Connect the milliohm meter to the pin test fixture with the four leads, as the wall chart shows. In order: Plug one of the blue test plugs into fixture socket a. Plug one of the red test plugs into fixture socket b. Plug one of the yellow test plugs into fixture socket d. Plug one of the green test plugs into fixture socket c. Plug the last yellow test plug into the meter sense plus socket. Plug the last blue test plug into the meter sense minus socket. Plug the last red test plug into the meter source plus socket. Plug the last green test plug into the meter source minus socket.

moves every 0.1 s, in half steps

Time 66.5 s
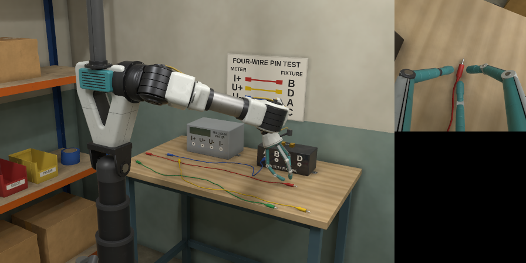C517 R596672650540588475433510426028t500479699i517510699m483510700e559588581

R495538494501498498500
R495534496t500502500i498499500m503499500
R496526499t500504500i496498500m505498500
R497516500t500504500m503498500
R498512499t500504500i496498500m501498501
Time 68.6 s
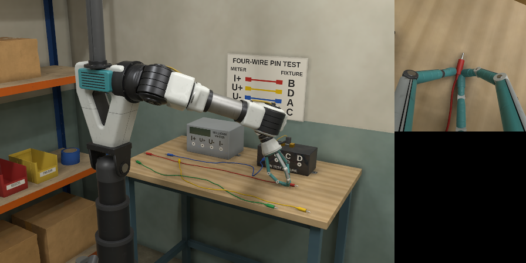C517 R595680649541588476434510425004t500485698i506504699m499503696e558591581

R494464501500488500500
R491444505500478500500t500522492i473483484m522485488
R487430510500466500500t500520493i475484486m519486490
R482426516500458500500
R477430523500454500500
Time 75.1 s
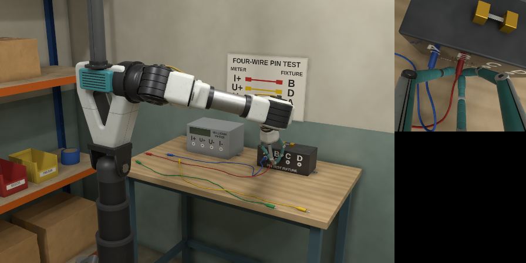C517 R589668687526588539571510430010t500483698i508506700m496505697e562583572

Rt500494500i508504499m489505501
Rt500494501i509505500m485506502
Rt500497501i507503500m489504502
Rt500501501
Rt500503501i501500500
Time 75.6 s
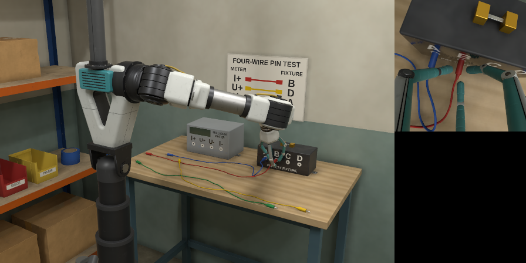C517 R588668687526588539571510430029t500478699i517510699m482511699e562583572

R497490498
R494484495500502500500t500501500
R490468490500508500500
R485456483500516500500
R481446470500528500500
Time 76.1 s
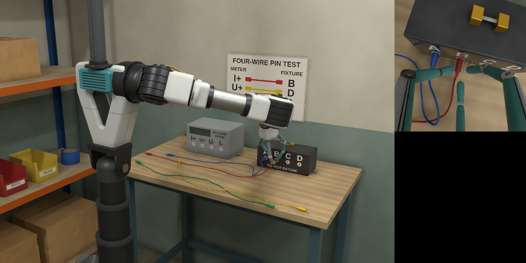C517 R587664685528588537567510426028t500480700i517510699m482511699e562581571

R480444454500540500500
R485454435500546500500
R489466420500548500500
R497480406498550499500
R502488400498550499500
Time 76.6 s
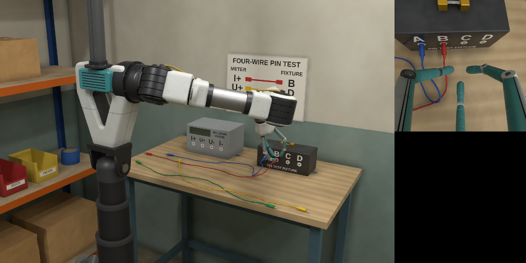C517 R586656670539588527540510409028t500480700i517510699m482511699e563577563

R506494395498550499500
R510498393500550500500
R510498393499548502500
R511498395500548500500
R510496396498548499500
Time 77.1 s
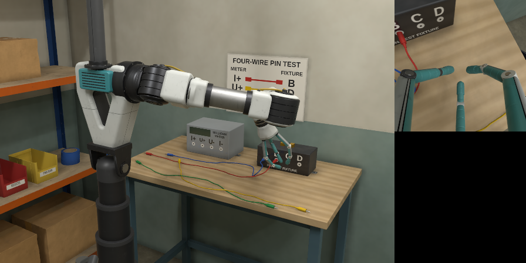C517 R589656647545588512507510401028t500480700i517510699m482511699e562574552

R510498396498550499500
R510496396497550500500
R512498397499550502500
R513502396499550502500
R513506396500550500500
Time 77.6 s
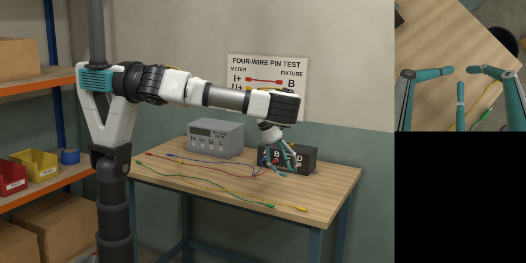C517 R592657625546589496472510405028t500480700i517510699m482511699e561571542

R513516396498550499500
R513526396498548499500
R513536396498548499500
R513542401500548500500
R511542415500550500500
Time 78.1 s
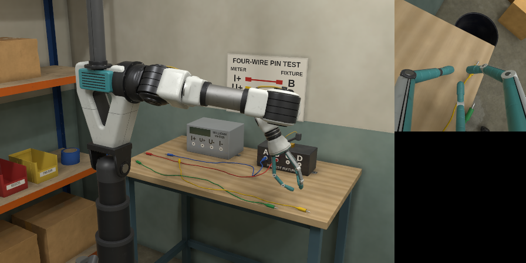C517 R595663603542588480441510420028t500480700i517510699m482511699e558569534

R508538435500548500500
R505528458500542500500
R502520478498532499500
R499510492500520500500
hold
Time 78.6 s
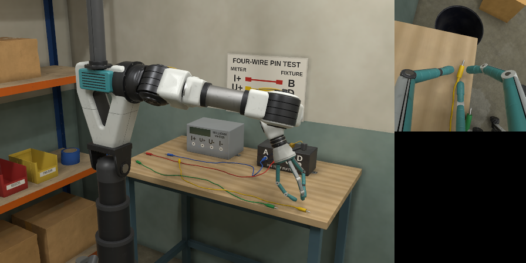C517 R596669595536588470423510436028t500480700i517510699m482511699e558570534

R497498500500504500500
hold
hold
hold
hold
R495512496
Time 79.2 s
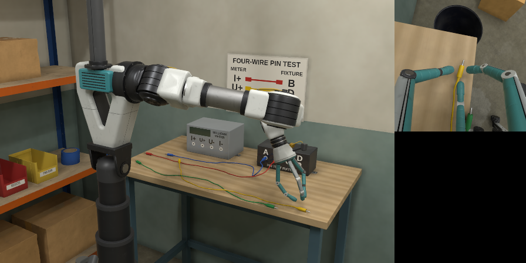C517 R596669595536588470423510437028t500480700i517510699m482511699e559571535

R493526492
R493540489500498500500
R492542491
R493540492
R494534495t500503500i498499500m501499500e503504510
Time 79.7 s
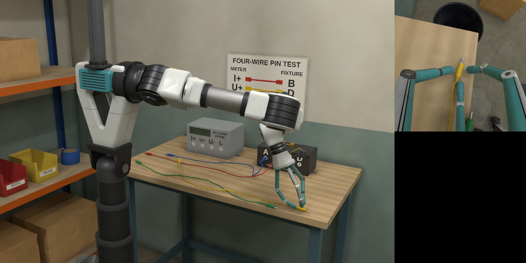C517 R595676594536588470423510437028t500480700i517510699m482511699e558573536

R496524499t500505500i496498500m503498500e503504510
R497516500t500505500i496498500m501498501
R498514499t500505500i496498500m499499502
Rt500505500i496498500m498499503
Rt500500499i496497500m497499503
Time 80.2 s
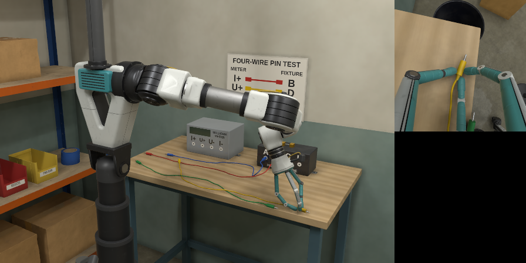C517 R594679594536588470423510437012t500486700i512507699m493507696e559573537

R501508496498500499500t500499499i496497500m497499503
Ri501500500m497499503
Rt500513496i488493495m504495499
Rt500525491i474485487m517488492
R501504496t500534486i465479480m527481484
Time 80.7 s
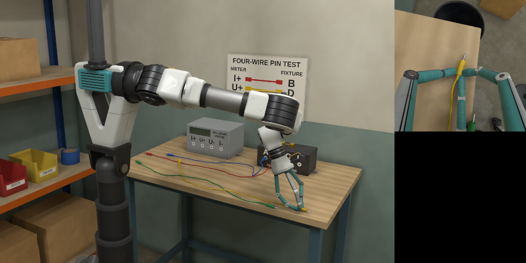C517 R595680594537588470423510437006t500487698i507506698m497505696e559573537

Rt500531486i468478480m527480483
Rt500530487m527479483
Ri469477481
Rt500529488m526479484
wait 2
R498496496i470476481
R498488496
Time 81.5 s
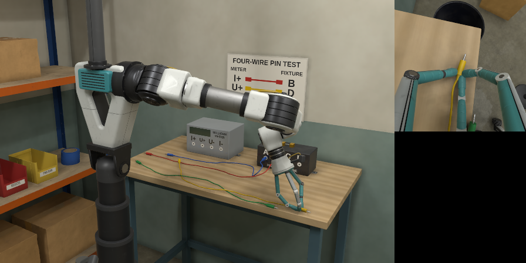C517 R595680594537588470423510437004t500488698i506506698m498505695e559573537

R499472502500492500500
R499454512500484500500t500526490i474478484m522480487
R498438526500470500500t500520493i481482489m515484491
R498428539500460500500t500521493i481481489
R501430554500454500500t500522492m514484491
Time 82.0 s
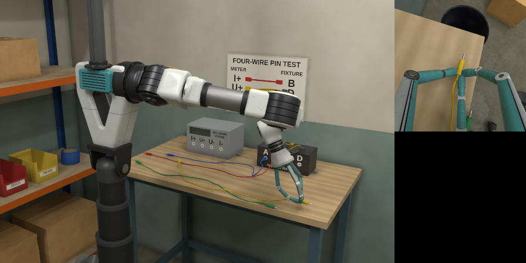C517 R596671597540588475433510427005t500486699i507505698m498504696e558570534

R506434568500452500500i481482489
R505450578500452500500
R507464582500450500500
R508480585501450498500
R508488585501450498500
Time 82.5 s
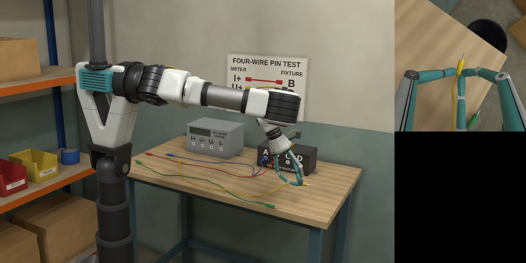C517 R598662613546588490461510408005t500486699i507504698m498504695e559569536

R508494585501452498500
R508496585501452498500
R509496586501450498500
R510496584501450498500i482481489m513483491
R510496584501450498500
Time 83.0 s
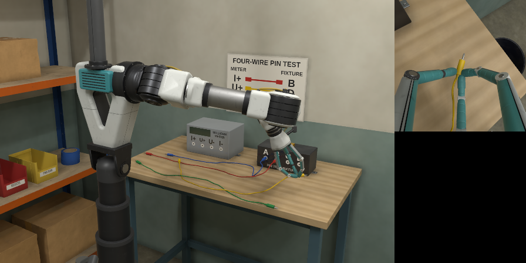C517 R600662632547588507495510401005t500486699i507504698m498504695e561572542

R510498584501450498500
R510498584501450498500e507504531
R510498584501450498500e505508532
R512502583501450498500t500524491e506508535
R514508579500452500500
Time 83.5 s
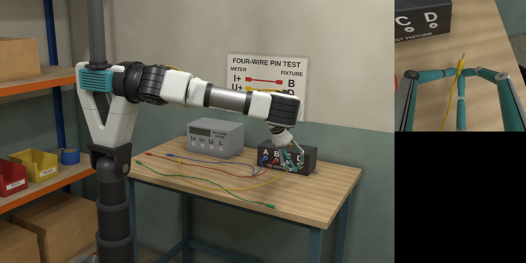C517 R603662650542588522530510405005t500486699i507504698m498504695e562574549

R517518569500452500500
R517522559503450500500i483481490
R514526541503450500500
R512522527503452500500
R509516515501458498500t500523492i476486488m516488492
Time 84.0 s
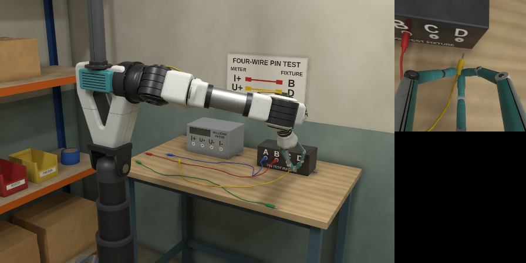C517 R606667663532588535560510421005t500486699i507504698m498504695e562577554

R505512509501466498500
hold
hold
hold
hold
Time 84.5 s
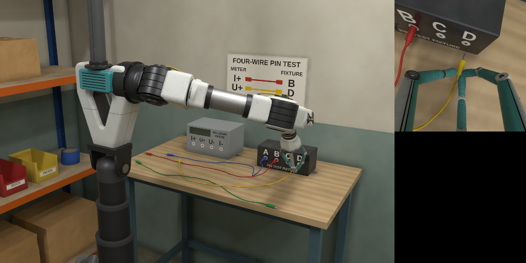C517 R607669665527588540571510431005t500487699i506505698m498505696e562578554

hold
R499496507500496500500
R503494515500494500500
R507494521500494500500
R510494523500496500500
R508494522
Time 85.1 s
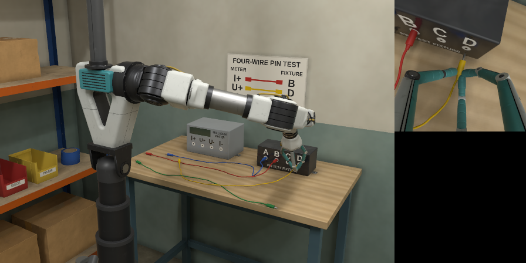C517 R608668667525588541573510433005t500487699i506506698m498505696e562579556

R510494520
R506496518
R508496516
R506496515
R505494516
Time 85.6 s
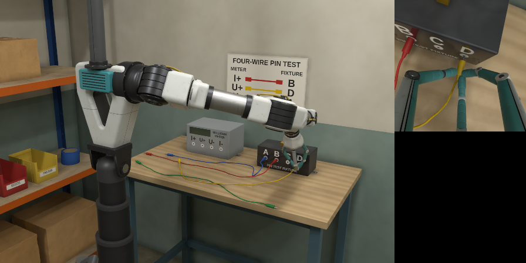C517 R610668671525588541574510433005t500487699i506506698m498505696e562580560

R506494518t500525490i474482485m521484488
R506494518t500527488i470480482m524482485
R508492516t500530487i467478480m528480483
R506492518
R508494519
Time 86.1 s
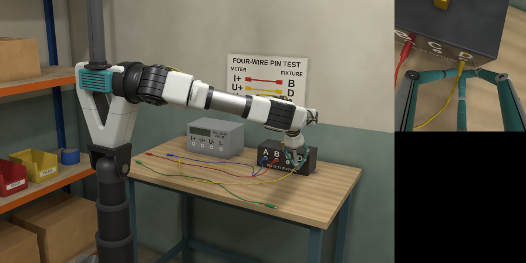C517 R611668672525588540574510433005t500488698i505506698m497506696e562581563

R508494522
R506494518501500498500
hold
R502494507
R497496500
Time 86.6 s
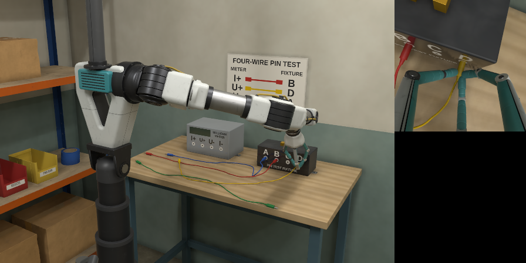C517 R611668673525588540574510433005t500489698i504506698m496506696e562581564

R495496496
R493496492
Ri469477480m529479482
hold
R494496495t500522491i476482486m520484488
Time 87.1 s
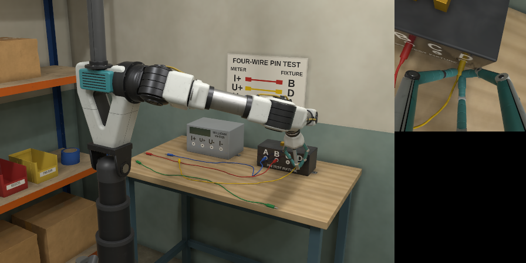C517 R611668673525588541574510433004t500488698i505506698m498506696e562581562

Rt500522492m520485489
Rt500525490i473480484m523483487
Rt500528488i469478481m525481485
Rt500515495i483489492m513490494
R496496499t500500499i500501500m500500501
Rt500499500i501501500m499501500
R496494499t500499500i501501500m498501500
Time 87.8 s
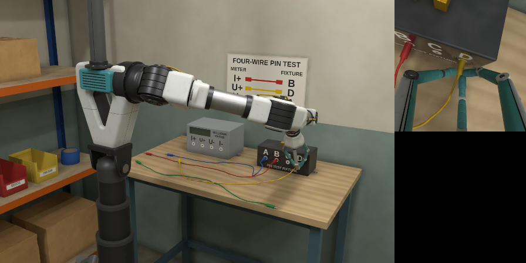C517 R611668673525588541574510433009t500486698i508507699m497507697e562581562

Rt500499500i501500499m498500499
Rt500498500i501501500m497501500
Rt500494500i507503500m490503501
Ri508503501m489503503
R497496500t500498501m491502503
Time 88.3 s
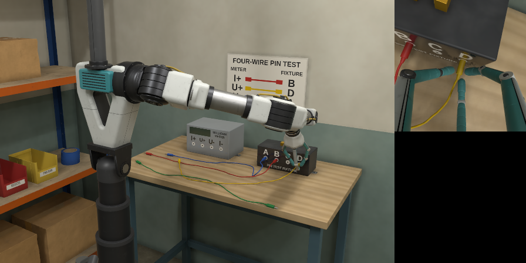C517 R611668673525588541574510433022t500480699i514510699m488510697e562581562

Rt500500501i503500501
R496494499i502500500
R494490498m498500500
R494482495500502500500
R490468490500508500500m499500500
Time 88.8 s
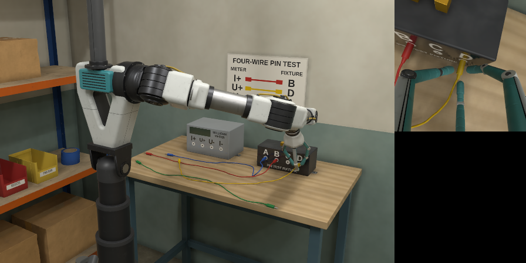C517 R611667673525588541574510433028t500480700i518510699m483510699e562580562

R486456482500516500500
R478446470500528500500
R468444460500540500500
R458452447500546500500
R451466436500550500500
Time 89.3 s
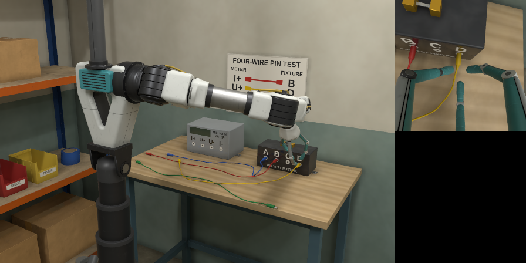C517 R607658666533588535559510420028t500480700i518510699m482510699e563575555

R447480425499550502500
R445488421499550502500
R445494421499550502500
R445496421499550502500
R445498421499550502500
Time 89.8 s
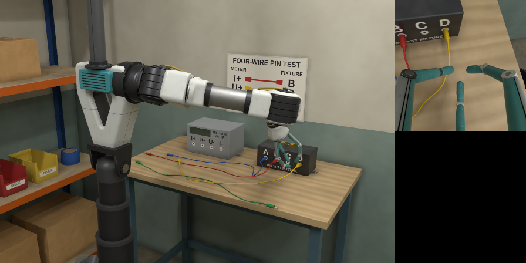C517 R597656650542588522528511405028t500480700i518510699m482510699e562572547

R445498421497550500500
R445498421497550500500
R446498423498550499500e498486480
R446496423500550500500e496486482
R446498423500550500500e495494484
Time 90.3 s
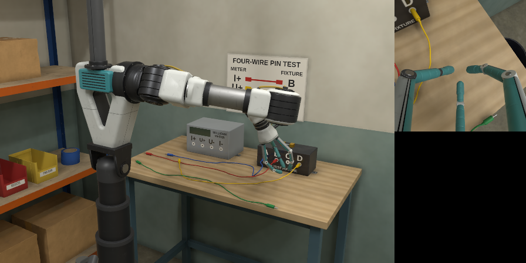C517 R587656633547588506493511401028t500480700i518510699m482510699e561570542

R446502423499550502500e495500484
R446508423497550500500e497502485
R448516424499550502500
R448526424499550502500
R449536422499550502500
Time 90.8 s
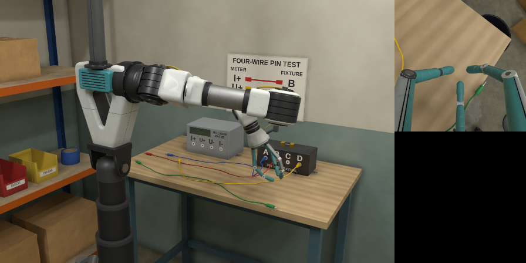C517 R577658616546588490459511409028t500480700i518510699m482510699e560570539

R451544426497550500500
R460544438497550500500
R467540451498548499500
R478530470500542500500
R486520482500532500500
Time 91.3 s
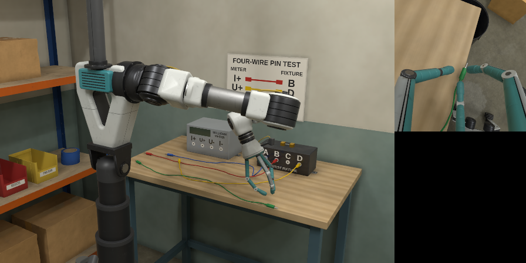C517 R569667603540588474431510428028t500480700i518510699m482510699e560573540

R492510494500520500500
hold
R497498500500504500500
hold
hold
